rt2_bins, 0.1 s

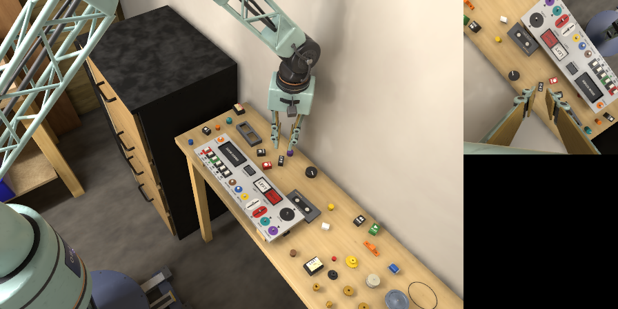R 857 -97 113, 0 0 -100, -70 72 0, 29. Base. Camera 331 -625 947, 33 54 -78, 84 -55 -2

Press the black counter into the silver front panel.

0 128 128 116 128 128 129 213 128 128 128
